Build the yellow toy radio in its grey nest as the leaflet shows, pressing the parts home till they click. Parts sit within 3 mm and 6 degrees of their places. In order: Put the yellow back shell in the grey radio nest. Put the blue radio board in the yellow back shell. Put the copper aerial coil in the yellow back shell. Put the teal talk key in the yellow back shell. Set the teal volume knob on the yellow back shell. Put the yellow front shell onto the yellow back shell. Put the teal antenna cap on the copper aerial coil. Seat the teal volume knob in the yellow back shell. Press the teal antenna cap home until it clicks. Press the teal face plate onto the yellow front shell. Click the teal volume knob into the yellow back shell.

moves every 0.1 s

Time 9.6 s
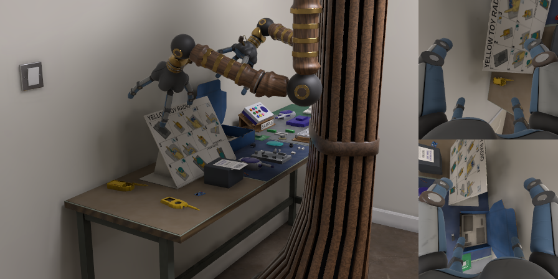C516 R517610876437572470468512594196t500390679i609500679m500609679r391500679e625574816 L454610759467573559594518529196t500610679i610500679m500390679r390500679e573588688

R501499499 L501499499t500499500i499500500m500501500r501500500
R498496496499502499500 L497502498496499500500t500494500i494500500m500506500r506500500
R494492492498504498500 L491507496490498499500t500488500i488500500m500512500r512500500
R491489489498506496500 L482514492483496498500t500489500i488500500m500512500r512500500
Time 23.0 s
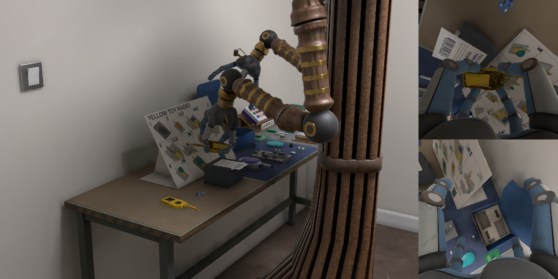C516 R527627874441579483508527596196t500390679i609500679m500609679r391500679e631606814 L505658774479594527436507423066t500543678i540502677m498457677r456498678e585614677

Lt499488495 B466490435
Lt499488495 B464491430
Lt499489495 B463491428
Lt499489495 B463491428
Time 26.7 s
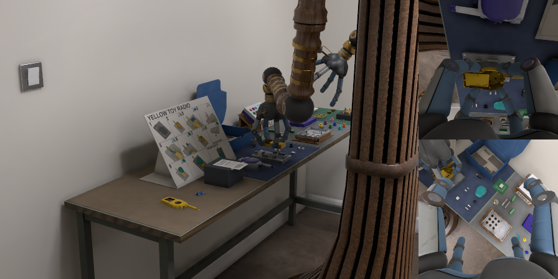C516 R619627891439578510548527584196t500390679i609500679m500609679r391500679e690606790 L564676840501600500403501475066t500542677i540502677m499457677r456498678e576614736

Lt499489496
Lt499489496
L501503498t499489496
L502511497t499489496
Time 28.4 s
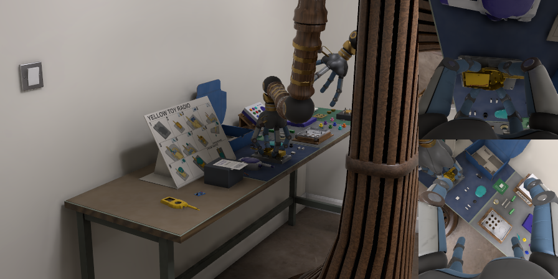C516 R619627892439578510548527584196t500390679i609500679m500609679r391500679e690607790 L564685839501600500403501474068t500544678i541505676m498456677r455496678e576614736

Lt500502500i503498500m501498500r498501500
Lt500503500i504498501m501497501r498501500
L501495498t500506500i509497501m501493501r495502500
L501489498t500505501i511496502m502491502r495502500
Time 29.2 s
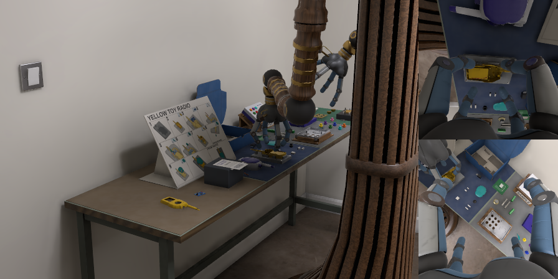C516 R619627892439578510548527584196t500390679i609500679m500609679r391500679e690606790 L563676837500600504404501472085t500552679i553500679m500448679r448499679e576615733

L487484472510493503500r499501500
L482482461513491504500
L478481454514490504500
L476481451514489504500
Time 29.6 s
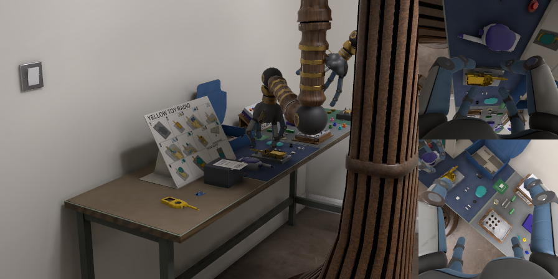C516 R619627891439578510548527584196t500390679i609500679m500609679r391500679e690606790 L554668821493597523409503459085t500552679i552500679m500448679r447500679e582617709

L475481450512488503500
L475481450510488501500e518490444
L475482452506489501500
L474482452502490501500
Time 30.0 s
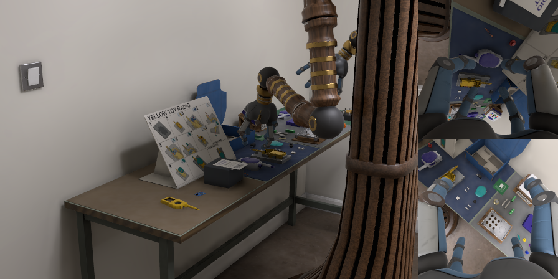C516 R619627891439578510548527584196t500390679i609500679m500609679r391500679e690607790 L543660800486594533417507445085t500552679i552500679m500448679r447500679e590613684

L473482452499490501500
L473483452497490501500
L473483453497489502500
L473483453496489502500
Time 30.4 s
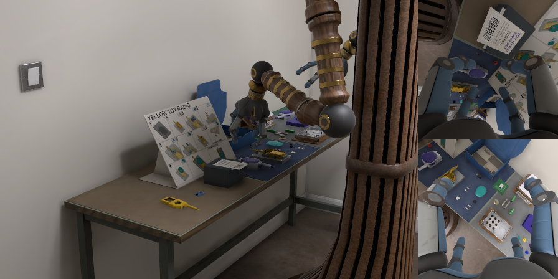C516 R619627891439578510548527584196t500390679i609500679m500609679r391500679e690607790 L531652780480594527426504433085t500552679i552500679m500448679r447500679e596610674

L474483455497490502500
L476485459497490502500
L481488467498492502500
L487492477500494502500
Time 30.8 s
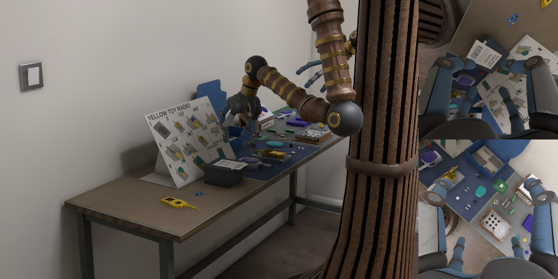C516 R619627891439578510548527584196t500390679i609500679m500609679r391500679e690607790 L521646764475594522435500424085t500552679i552500679m500448679r447500679e601607669

L493495487501496502500
L497498494
hold
hold
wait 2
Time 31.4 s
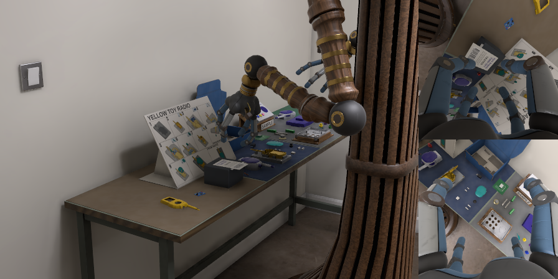C516 R619627891439578510548527584196t500390679i609500679m500609679r391500679e690607790 L520645761473594522437500422085t500552679i552500679m500448679r447500679e602606668

Li501500500m500499500
Lt500509503i513500503m500492503r487500503
Lt500527505i540500504m500473505r462500504
Lt500545502i571500492m500455502r426500490
Lt500542498i574500478m500454497r432500483
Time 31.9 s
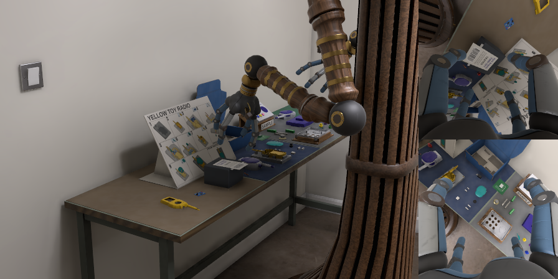C516 R619627891439578510548527584196t500390679i609500679m500609679r391500679e690607790 L520645761473594522437500422139t500580684i593500683m500422684r407500683e602606668

Lt500529495i552500476m500469495r449500476
Lt500514496m500485496
Li510500492r487500490
hold
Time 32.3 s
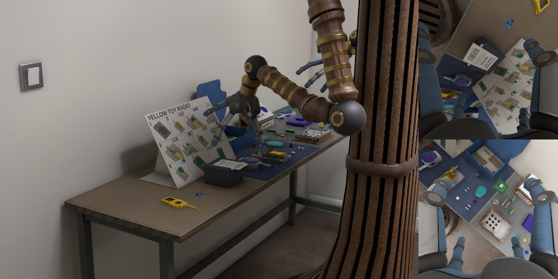C516 R619627891439578510548527584196t500390679i609500679m500609679r391500679e690607790 L520645761473594522437500422196t500609679i644500659m500391679r357500660e602606668

Lt500498500m500504500
Lt500485504m500512503
Lt500467508m500521505
Lt500467507m500521505
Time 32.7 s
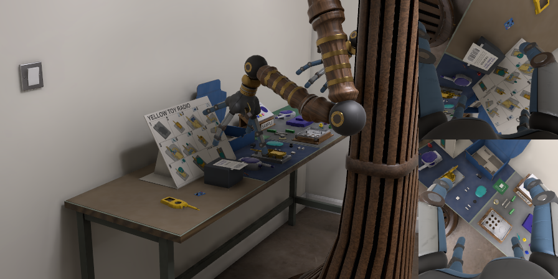C516 R619627891439578510548527584196t500390679i609500679m500609679r391500679e690607790 L520645761473594522437500422172t500593683i646500658m500402682r354500657e602606668

Lt500466503m500521503
Lt500466500m500522502
Lt500467497m500522501
Lt500475495m500521500
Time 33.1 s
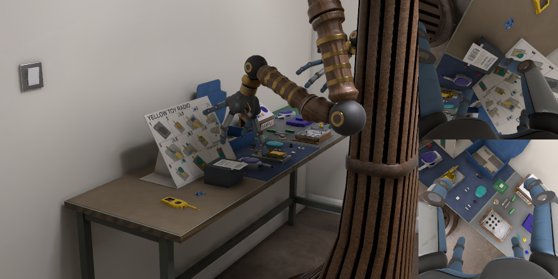C516 R619627891439578510548527584196t500390679i609500679m500609679r391500679e690607790 L520645761473594522437500422098t500548686i646500658m500430685r354500657e602606668

Lt500482493m500521498
Lm500521497
Lm500520496
Lm500518496
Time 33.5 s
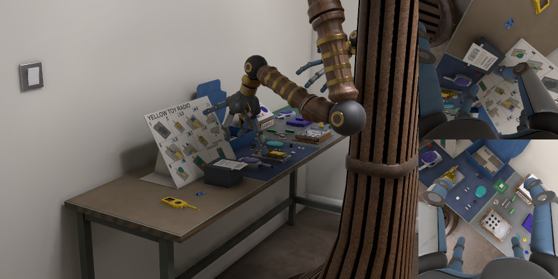C516 R619627891439578510548527584196t500390679i609500679m500609679r391500679e690607790 L520645761473594522437500422055t500530679i646500658m500455682r354500657e602606668

Lm500515497
Lt500505500m500503498
Lt500509491m500495489
Lt500504487m500499483
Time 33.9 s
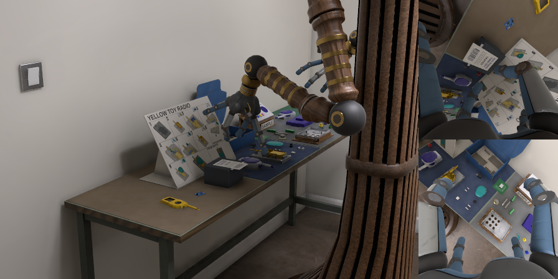C516 R619627891439578510548527584196t500390679i609500679m500609679r391500679e690607790 L520645761473594522437500422049t500534677i646500658m500466677r354500657e602606668

Lt500500486
Lt500498493m500501494
Lt500500498m500503499
hold
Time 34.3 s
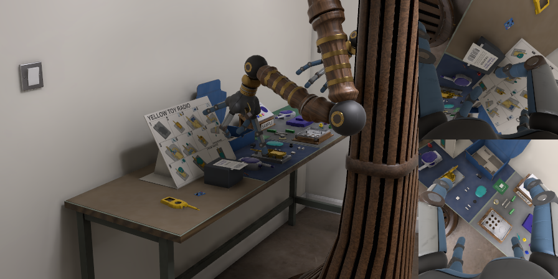C516 R619627891439578510548527584196t500390679i609500679m500609679r391500679e690607790 L520645761473594522437500422048t500534664i646500658m500467663r354500657e602606668

Lt500499499
Lt500497499
Lt500496499
Lt500501501m500501499
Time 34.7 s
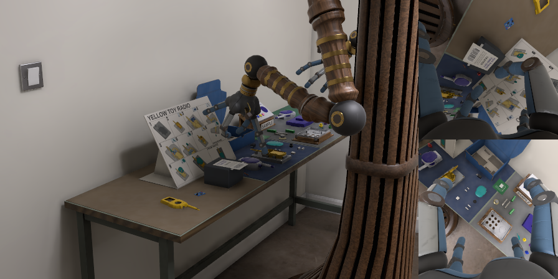C516 R619627891439578510548527584196t500390679i609500679m500609679r391500679e690607790 L520645761473594522437500422043t500532663i646500658m500470663r354500657e602606668

Lt500498499i498500501m500508496r503500502
Lt500499500i500500499m500501500r499500500
Lt500498498i499500500m500504498r500500501
Lt500499500i502500499m500497502r498500499
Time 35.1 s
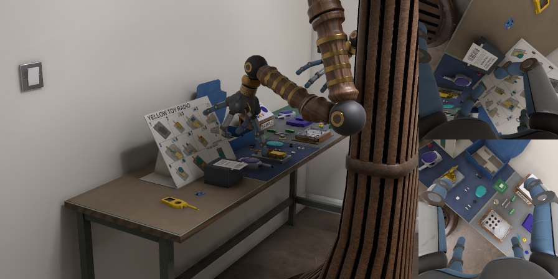C516 R619627891439578510548527584196t500390679i609500679m500609679r391500679e690607790 L520645761473594522437500422038t500531663i645500658m500473662r354500658e602606668

Lm500497501
hold
hold
Lr495500495
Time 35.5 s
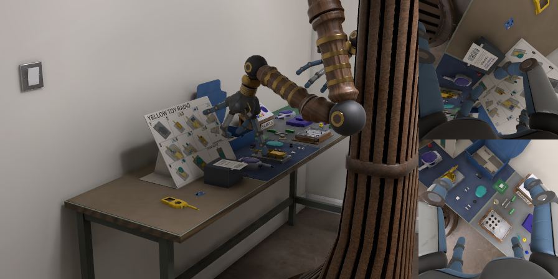C516 R619627891439578510548527584196t500390679i609500679m500609679r391500679e690607790 L520645761473594522437500422040t500530663i646500658m500470663r354500658e602606668

Lr507500506
Lr518500514
hold
Lr519500512
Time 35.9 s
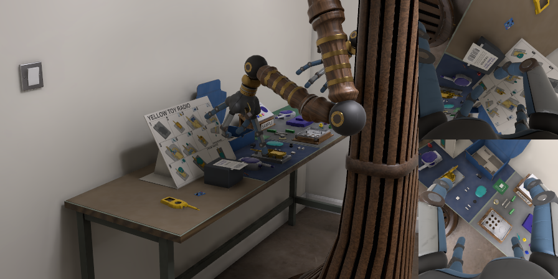C516 R619627891439578510548527584196t500390679i609500679m500609679r391500679e690607790 L520645761473594522437500422040t500530663i646500658m500470663r369500669e602606668

Lr520500511
Lr520500510
Lr521500509
Lr521500507
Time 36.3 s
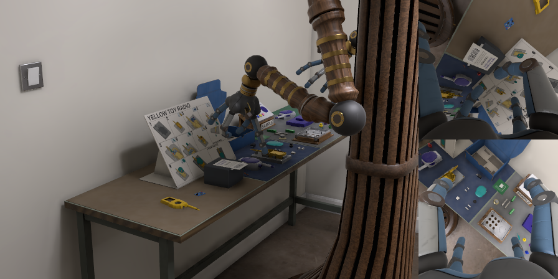C516 R619627891439578510548527584196t500390679i609500679m500609679r391500679e690607790 L520645761473594522437500422040t500530663i646500658m500470663r394500682e602606668

Lr521500506
Lr522500505
Lr522500503
L500500499r522500502
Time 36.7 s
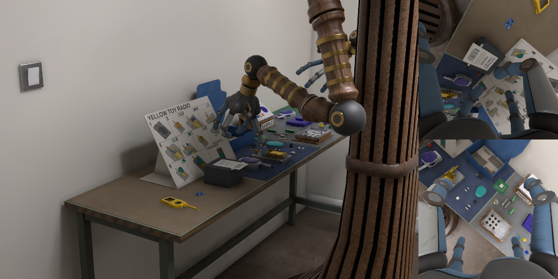C516 R619627891439578510548527584196t500390679i609500679m500609679r391500679e690607790 L520645761473594522437500422040t500530663i646500658m500470663r421500688e602606668

L495504495498502499500r522500501
L489509491497503499500r522500499
L482516485495505501500r522500498
L476522479494508502500r521500497
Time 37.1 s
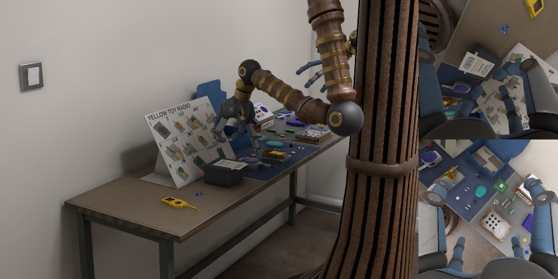C516 R619627891439578510548527584196t500390679i609500679m500609679r391500679e690607790 L514651756474595518432495427040t500530663i646500658m500470663r449500687e601607668

L471526476492510500500r521500495
L467529476491511496500r521500494
L464531476490509492500r520500493
L464531477490507489500r519500492
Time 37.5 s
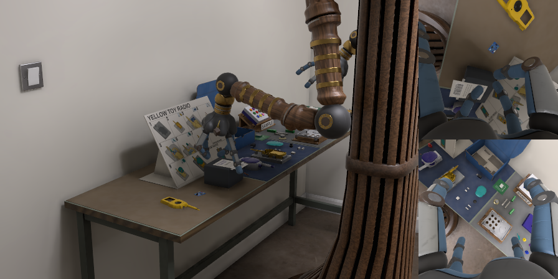C516 R619627891439578510548527584196t500390679i609500679m500609679r391500679e690607790 L499664746484598509421493439040t500530663i646500658m500470663r474500680e593610675

L469528481492506488500r519500491
L475524485494504489500r518500490
L484519490495502493500r517500489
L492515494497501496500r517500488
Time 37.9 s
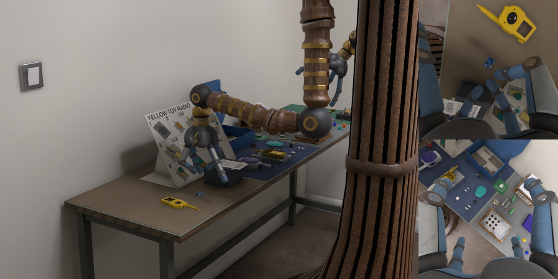C516 R619627891439578510548527584196t500390679i609500679m500609679r391500679e690607790 L490675740499600501417500444040t500530663i646500658m500470663r496500667e583615690

L497513496r516500487
L500512498r515500486
L501507500r514500486
L501502500r513500485
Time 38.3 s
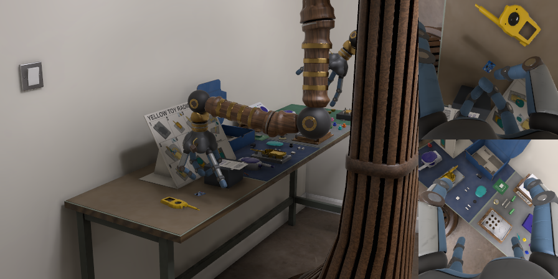C516 R619627891439578510548527584196t500390679i609500679m500609679r391500679e690607790 L490679739500600501417500444040t500530663i646500658m500470663r515500650e582615692

Lr512500484
Lr510500485
L500500499r504500494
L500506499r503500494
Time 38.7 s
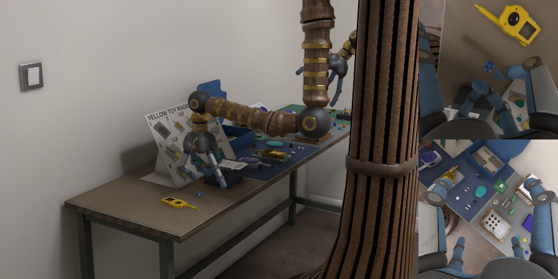C516 R619627891439578510548527584196t500390679i609500679m500609679r391500679e690607790 L490679739500600501417500444040t500530663i646500658m500470663r526500636e582615691

L500513499499500500500
L500521499499501500500r502500496
L500526499r501500497
L500525498r500500497
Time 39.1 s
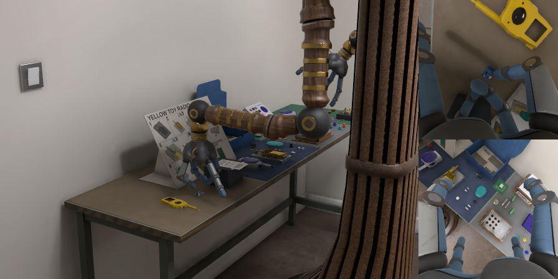C516 R619627891439578510548527584196t500390679i609500679m500609679r391500679e690607790 L489689739500600499417500444040t500530663i646500658m500470663r527500631e582615692

L500521499
L501515499r500500497
L501509499r500500497
Lr500500497
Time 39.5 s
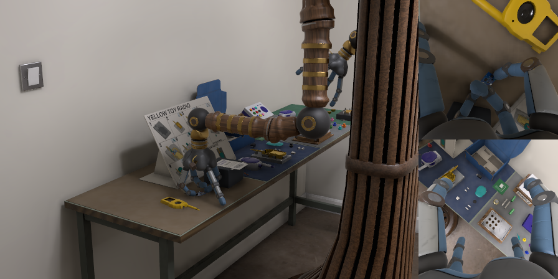C516 R619627891439578510548527584196t500390679i609500679m500609679r391500679e690607790 L489695739500600500417500444040t500530662i646500658m500470662r527500627e582615692

L501501500r500500497
Lr500500497
Lr500500497
Lr500500497
Lr500500497
L501500500r500500497
Lr500500497
